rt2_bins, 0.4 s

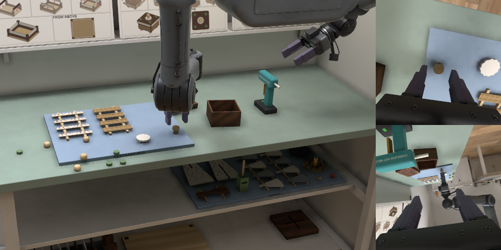R 381 -289 1010, 0 87 -49, -100 0 0, 70. L 362 118 843, 0 0 -100, 0 100 0, 45. Base. Camera -1166 676 1630, 83 -33 -44, -35 -94 4

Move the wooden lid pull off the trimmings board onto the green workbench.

0 128 128 128 128 128 128 65 128 128 108 128 128 128 132 128 128 128
